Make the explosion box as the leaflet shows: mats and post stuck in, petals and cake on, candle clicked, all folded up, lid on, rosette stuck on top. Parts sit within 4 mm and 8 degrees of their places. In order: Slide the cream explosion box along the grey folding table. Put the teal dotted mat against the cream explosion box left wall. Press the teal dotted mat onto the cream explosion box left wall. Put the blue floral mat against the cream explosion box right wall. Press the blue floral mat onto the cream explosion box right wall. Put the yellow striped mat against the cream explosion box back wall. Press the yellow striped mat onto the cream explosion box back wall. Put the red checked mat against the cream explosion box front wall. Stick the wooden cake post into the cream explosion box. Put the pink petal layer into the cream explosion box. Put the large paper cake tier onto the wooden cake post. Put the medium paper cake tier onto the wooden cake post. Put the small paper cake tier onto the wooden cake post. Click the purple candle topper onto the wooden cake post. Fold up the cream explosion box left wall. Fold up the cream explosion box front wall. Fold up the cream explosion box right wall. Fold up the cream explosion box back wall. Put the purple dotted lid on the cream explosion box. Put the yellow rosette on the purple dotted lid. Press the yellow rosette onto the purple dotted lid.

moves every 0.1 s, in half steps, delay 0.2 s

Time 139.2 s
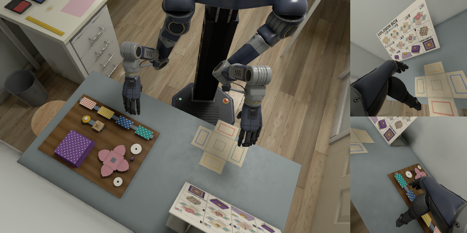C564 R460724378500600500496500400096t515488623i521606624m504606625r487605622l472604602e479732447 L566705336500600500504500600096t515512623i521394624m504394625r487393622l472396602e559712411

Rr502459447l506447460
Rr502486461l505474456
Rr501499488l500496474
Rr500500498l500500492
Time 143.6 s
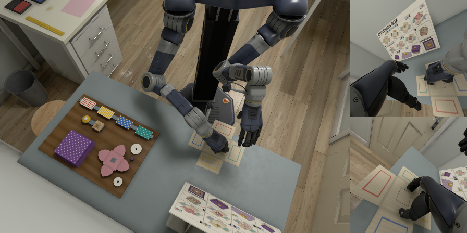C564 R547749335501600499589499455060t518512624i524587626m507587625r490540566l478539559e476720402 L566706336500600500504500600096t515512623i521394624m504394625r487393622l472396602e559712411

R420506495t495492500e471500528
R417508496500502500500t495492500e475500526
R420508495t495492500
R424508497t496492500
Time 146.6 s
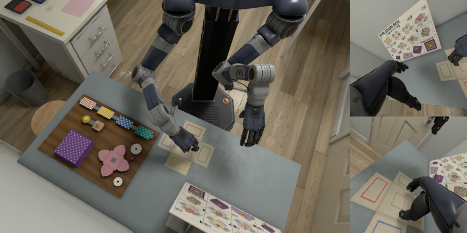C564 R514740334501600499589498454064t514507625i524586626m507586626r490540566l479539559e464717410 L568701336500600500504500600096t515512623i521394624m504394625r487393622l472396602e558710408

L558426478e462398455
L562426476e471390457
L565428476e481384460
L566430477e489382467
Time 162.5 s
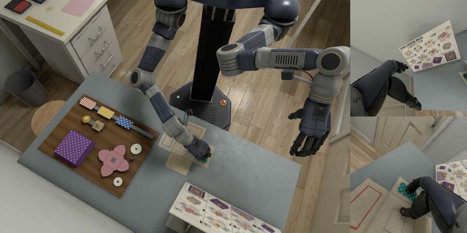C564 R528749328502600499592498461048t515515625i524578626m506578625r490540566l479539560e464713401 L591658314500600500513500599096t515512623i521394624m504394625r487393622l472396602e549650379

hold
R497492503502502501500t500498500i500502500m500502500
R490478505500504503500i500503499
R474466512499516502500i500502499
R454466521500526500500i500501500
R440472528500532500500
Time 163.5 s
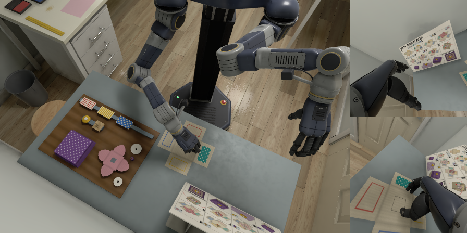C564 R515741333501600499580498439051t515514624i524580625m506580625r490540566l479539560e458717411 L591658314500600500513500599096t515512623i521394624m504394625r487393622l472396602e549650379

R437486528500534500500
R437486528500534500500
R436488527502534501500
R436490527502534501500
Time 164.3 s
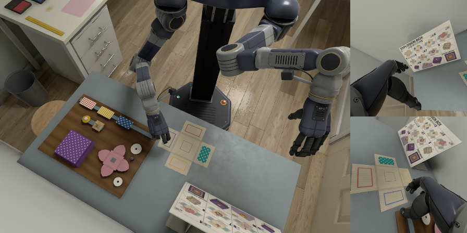C564 R486735345501600499537498407051t515514624i524580625m506580625r490540566l479539560e458725433 L591658314500600500513500599096t515512623i521394624m504394625r487393622l472396602e549650379

R436492527500536500500e509510526
R437492525502536501500e510508522
R438494527502534501500e509506521
R437496528500534503500
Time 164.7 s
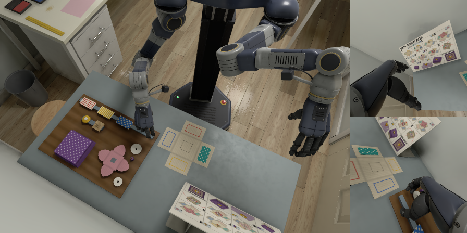C564 R472734351501600498510498401051t515514624i524580625m506580625r490540566l479539560e460727440 L591658314500600500513500599096t515512623i521394624m504394625r487393622l472396602e549650379

R436496527500536503500
R436498527500536500500
R436500527500534500500
R440504525500532500500
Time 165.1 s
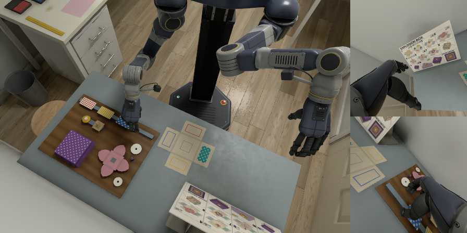C564 R457733356500600499483499401051t515514624i524580625m506580625r490540566l479539560e463729444 L591658314500600500513500599096t515512623i521394624m504394625r487393622l472396602e549650379

R447508523502530501500
R460510519502522501500
R477510512500514500500e504502508
R489506507
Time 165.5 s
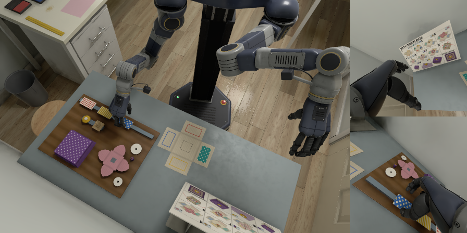C564 R444734362500600499459499409051t515514624i524580625m506580625r490540566l479539560e466730447 L590658314500600500513500599096t515512623i521394624m504394625r487393622l472396602e549650379

hold
hold
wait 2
R503498500
R503496500
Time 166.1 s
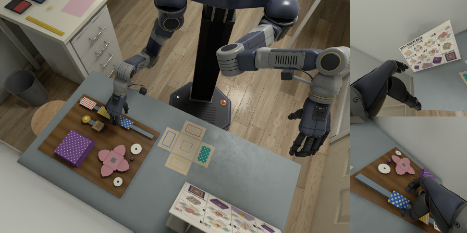C564 R440736363500600499454499411051t515514624i524580625m506580625r490540566l479539560e466731448 L591658314500600500513500599096t515512623i521394624m504394625r487393622l472396602e549650379

hold
hold
hold
R504516501499502502500
R504532501
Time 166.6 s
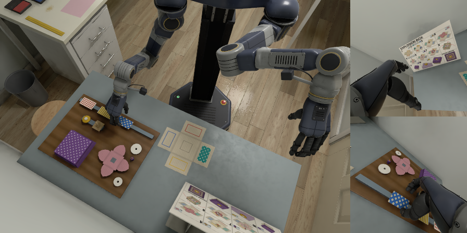C564 R440735363500600499454499411051t515514624i524580625m506580625r490540566l479539560e466731448 L590658314500600500513500599096t515512623i521394624m504394625r487393622l472396602e549650379

R504536501500500503500
R503534500
R502530501
R502526501
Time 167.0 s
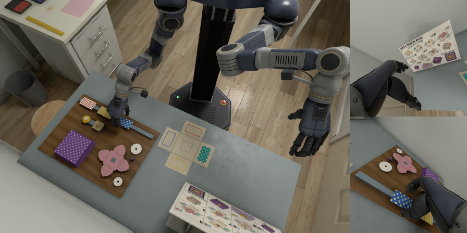C564 R441741363499600499453498412051t515514624i524580625m506580625r490540566l479539560e472733449 L591658314500600500513500599096t515512623i521394624m504394625r487393622l472396602e549650379

R503514503
hold
hold
hold
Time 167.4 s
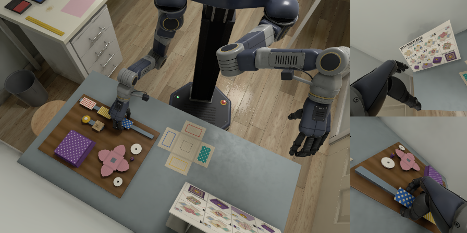C564 R441747363499600499453499412051t515514624i524580625m506580625r490540566l479539560e477734450 L591658314500600500513500599096t515512623i521394624m504394625r487393622l472396602e549650379

Rt500504500i500496500m500496500
Rt500505500i500495500
Rt500505500i500495500m500496500
Rt500504500i500495500m500496500
Rt500501500i500499500m501500500
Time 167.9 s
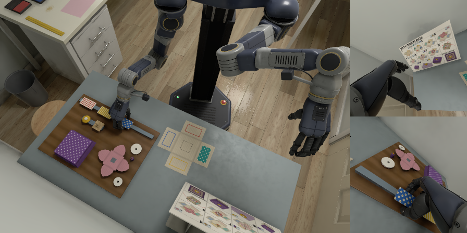C564 R441747363499600499453498412044t515518624i524576625m506577625r490540566l479539560e477734450 L591658314500600500513500599096t515512623i521394624m504394625r487393622l472396602e549650379

Rt500502500i499499500m500499500r500500498l500500498
Rt500503500i499498500m500498500r500500497
Rl500500497
Ri500497500r500500497
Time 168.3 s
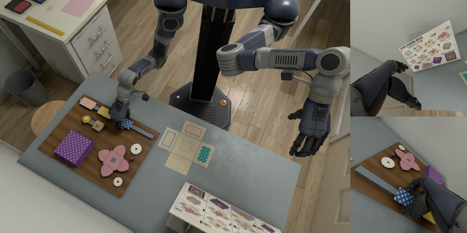C564 R441747363499600499453498412041t515520624i524575625m506576625r490540565l479539559e477734450 L591658314500600500513500599096t515512623i521394624m504394625r487393622l472396602e549650379

Rl500501498
R502496501r499501498
R502482501
R504468501499498502500
R514464499499488502500t500504499i500496499m500497499
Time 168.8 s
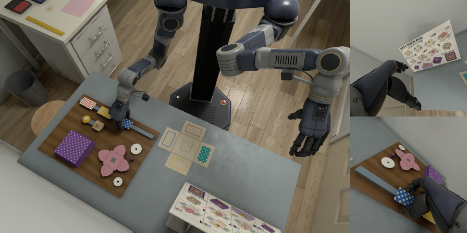C564 R441746363499600499453498412040t515521625i524575626m506575625r490540562l479540556e477734450 L591658314500600500513500599096t515512623i521394624m504394625r487393622l472396602e549650379

R525470495500478500500
R535478490500472500500e467488499
R540484487498466499500
R542488488498464499500
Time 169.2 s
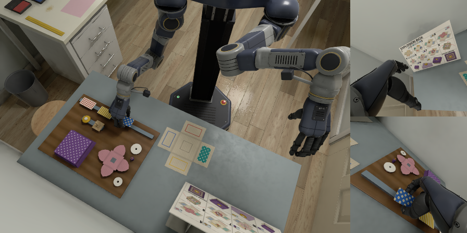C564 R444740362498600498461498408039t515520624i524573625m506574625r490541561l478540555e472733449 L591658314500600500513500599096t515512623i521394624m504394625r487393622l472396602e549650379

R542492488500464500500
R542494488500464500500
R542494488501464498500
R543494486500466500500
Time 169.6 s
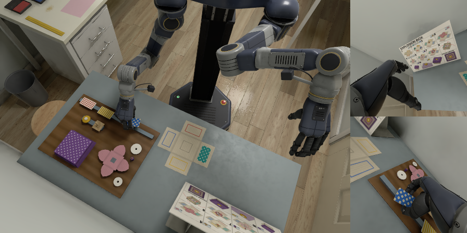C564 R452737359499600498487498401039t515520624i524573625m506574625r490541561l478540555e466731448 L591658314500600500513500599096t515512623i521394624m504394625r487393622l472396602e549650379

R543496486498466499500
R542498488498464499500
R542498488500464500500
R544500488500464500500
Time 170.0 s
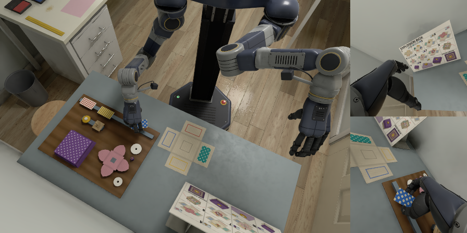C564 R461737355500600498514498401039t515520624i524573625m506574625r490541561l478540555e462729446 L591658314500600500513500599096t515512623i521394624m504394625r487393622l472396602e549650379

R542500488500464500500
R542500488500466500500e476484479
R542502488498466499500e477482478
R542504488498464499500
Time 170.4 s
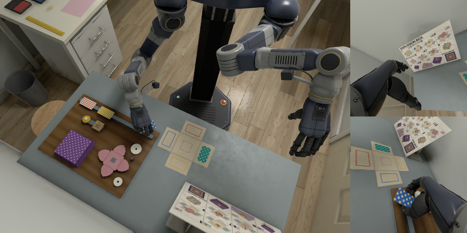C564 R470737352500600498540498409039t515520624i524573625m506574625r490541561l478540555e458726441 L591658314500600500513500599096t515512623i521394624m504394625r487393622l472396602e549650379

R542504488500464500500t502505500i499498500m500498500
R544504488500464500500
R543506486500466500500
R542508488498466499500
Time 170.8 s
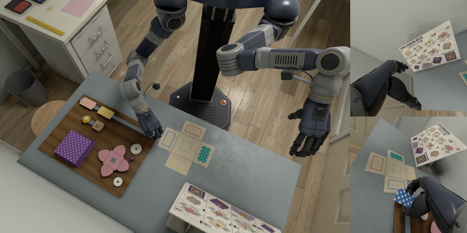C564 R479738349501600498563498423039t515520624i524573625m506574625r490541561l478540555e453722436 L590658314500600500513500599096t515512623i521394624m504394625r487393622l472396602e549650379

R542508488498466499500
R540512489500466500500t499504499
R537516490500470500500
R528516492500478500500
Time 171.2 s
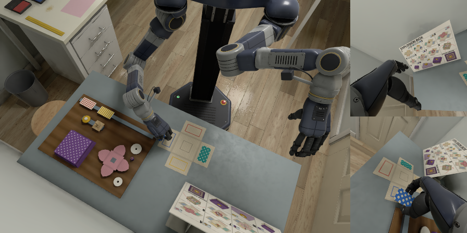C564 R488740346502600498582498442039t516520625i523574625m506574625r490541561l478540555e451719428 L591658314500600500513500599096t515512623i521394624m504394625r487393622l472396602e549650379

R518514497500486500500
R508508499498492499500
hold
hold
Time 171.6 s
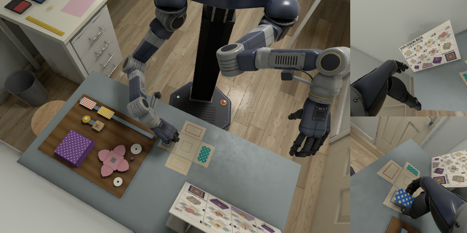C564 R494743344502600499591498458039t515520624i523574625m506574625r490541561l478540555e452718423 L591658314500600500513500599096t515512623i521394624m504394625r487393622l472396602e549650379

R502500501504500498500
R502502501510500498500
R501504498513500498500
R500504497514500496500
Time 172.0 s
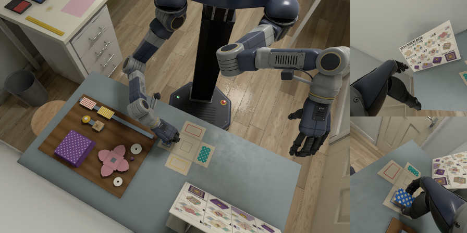C564 R495744344503600500591497459039t515520624i523574625m506574625r490541561l478540555e452717422 L591658314500600500513500599096t515512623i521394624m504394625r487393622l472396602e549650379

R500504497515500494500
R501504498514498493500
R501504498514498493500
R503504500515500494500
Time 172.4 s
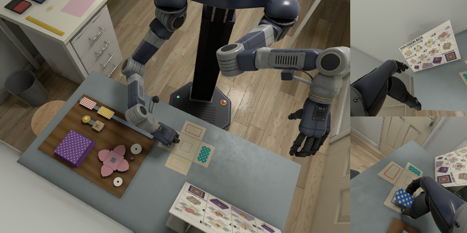C564 R495745343506599511591499459039t515520624i523574625m506574625r490541561l478540555e452715418 L591658314500600500513500599096t515512623i521394624m504394625r487393622l472396602e549650379

R501504498514500496500
R501506498511500496500
R502510501508500496500e499492489
R502510501
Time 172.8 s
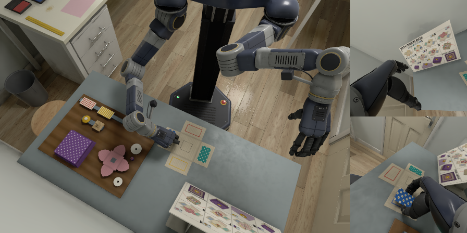C564 R495746343510597521591499460039t515520624i523574625m506574625r490541561l478540555e452713414 L591658314500600500513500599096t515512623i521394624m504394625r487393622l472396602e549650379

R500506503
hold
hold
hold
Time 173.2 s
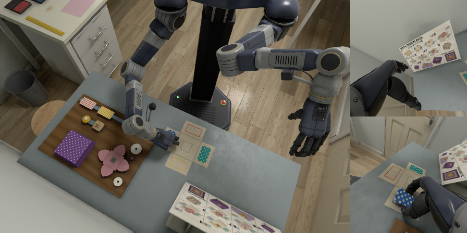C564 R495748343512596525591499460039t515520624i523574625m506574625r490541561l478540555e452712413 L591658314500600500513500599096t515512623i521394624m504394625r487393622l472396602e549650379

Rt500502500i500499500m500499500
Rt499500500i500499500m500499500
Rt500498500i500502500m500502500
Rt500497500i500503500m500503500
Ri500504500m500504500
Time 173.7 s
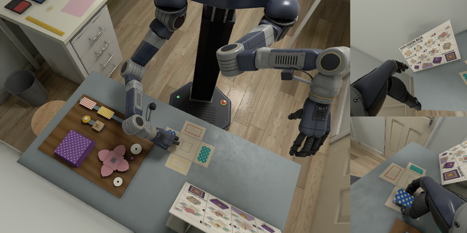C564 R495748343512596525591499460040t515519625i523574626m506574625r490541561l478540555e452712413 L591658314500600500513500599096t515512623i521394624m504394625r487393622l472396602e549650379

Rt500498500m500502500r500500501l500500501
Ri500501500r500500502l500500502
Rl501499503
Rr500500502l501499503
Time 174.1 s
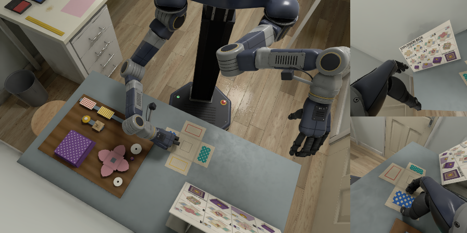C564 R495748343512596525591499460047t515516624i523578626m506578625r490541562l478540556e452712413 L591658314500600500513500599096t515512623i521394624m504394625r487393622l472396602e549650379

Rr500500502
R503494500499500502500r500500502
R504488501496500502500
R507486501492500504500
R511494499488500505500
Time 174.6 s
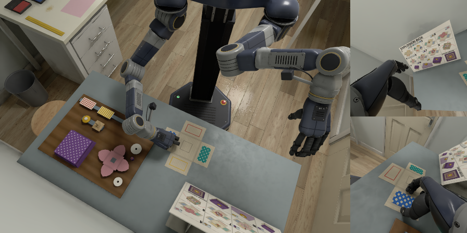C564 R495748343512596524591499460047t515516624i523578626m506578625r490541565l479539559e452712413 L591658314500600500513500599096t515512623i521394624m504394625r487393622l472396602e549650379

R517498499485500506500
R517500499484500507500
R516500500484500507500
R516500500484500507500
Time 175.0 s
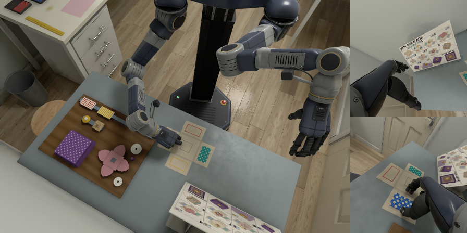C564 R497747342508599515592499460047t515516624i523578626m506578625r490541565l479539559e452714415 L591658314500600500513500599096t515512623i521394624m504394625r487393622l472396602e549650379

R517502499484500507500
R514502499485500506500
R510506501489500504500
R504512501
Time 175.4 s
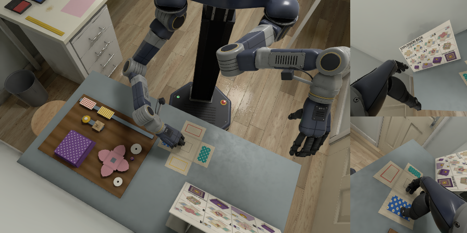C564 R500747341502600503592499460047t515516624i523578626m506578625r490541565l479539559e453716418 L591658314500600500513500599096t515512623i521394624m504394625r487393622l472396602e549650379

R502512501
R502506501
hold
hold
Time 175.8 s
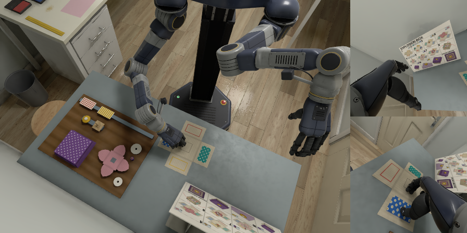C564 R501749341501600499592499460047t515516624i523578626m506578625r490541565l479539559e454718419 L591658314500600500513500599096t515512623i521394624m504394625r487393622l472396602e549650379

R497490503t500498500i500502500m500502500
R492476506500504500500t500497500e487492500
R474466512500516500500t500498500
R456466521500526500500
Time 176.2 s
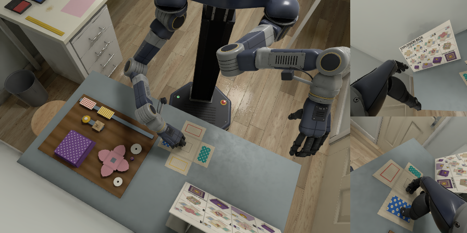C564 R500747341501600499591499459049t515515624i523579626m506579625r490541565l479539559e454718419 L591658314500600500513500599096t515512623i521394624m504394625r487393622l472396602e549650379

R446472527500532500500
R439478529500534500500
R437480528500536500500
R438482527500536500500
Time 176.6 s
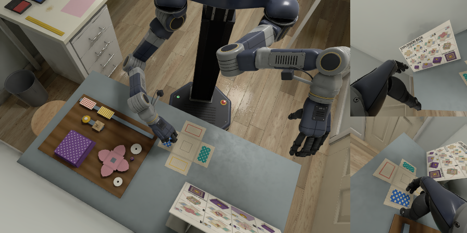C564 R490741345501600499581499442051t515514624i523580626m506580625r490541565l479539559e451719426 L591658314500600500513500599096t515512623i521394624m504394625r487393622l472396602e549650379

R440486528500534500500
R440486528500534500500e502506538
R438486527502536501500
R438488527502536501500
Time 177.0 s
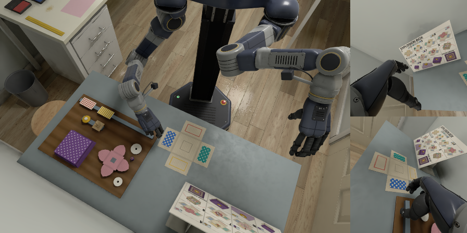C564 R476738351501600498563498422051t515514624i523580626m506580625r490541565l479539559e453723437 L591658314500600500513500599096t515512623i521394624m504394625r487393622l472396602e549650379

R440488528500534500500
R440490528500534500500
R438490527502534501500
R440490528502534501500
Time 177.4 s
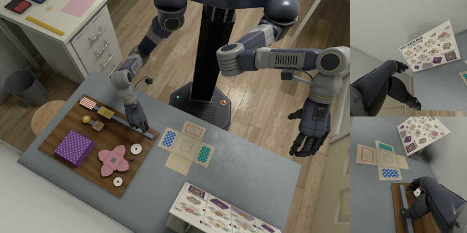C564 R462735357501600498539498408051t515514624i523580626m506580625r490541565l479539559e455725445 L590658314500600500513500599096t515512623i521394624m504394625r487393622l472396602e549650379

R440492528500536500500
R438492527500536500500e505502519
R438492527502534501500e501498517
R440494528502534501500e502500513
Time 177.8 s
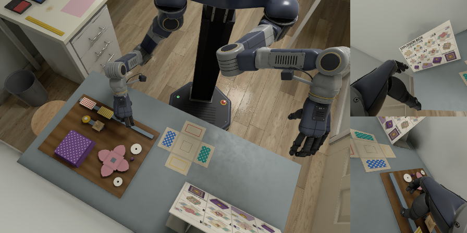C564 R448734363501600499513498401051t515514624i523580626m506580625r490541565l479539559e458727449 L590658314500600500513500599096t515512623i521394624m504394625r487393622l472396602e549650379

R441496526500536500500e504502511
R441496526499536502500
R440498528500534503500
R440500528502534501500
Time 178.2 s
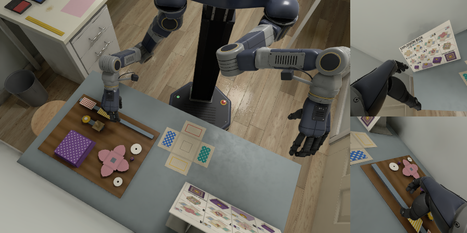C564 R434733368500600499486499401051t515514624i523580626m506580625r490541565l479539559e459727453 L590658314500600500513500599096t515512623i521394624m504394625r487393622l472396602e549650379

R441502526500534500500
R447506523500530500500
R462510517500522500500
R477510512500514503500
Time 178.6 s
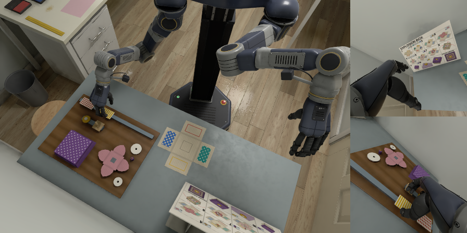C564 R421733374500600499461499408051t515514624i523580626m506580625r490541565l479539559e460727454 L590658314500600500513500599096t515512623i521394624m504394625r487393622l472396602e549650379

R491506508500508503500
hold
hold
R504514498
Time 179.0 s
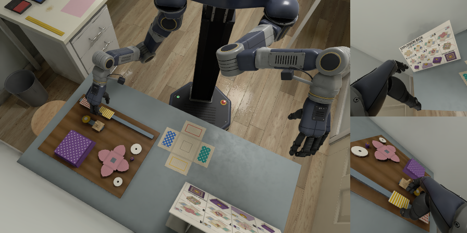C564 R416735376499600499453499412051t515514624i523580626m506580625r490541565l479539559e461728454 L590658314500600500513500599096t515512623i521394624m504394625r487393622l472396602e549650379

R503530497498498499500e516508506
R501536498
R503534500
R503528500499500502500
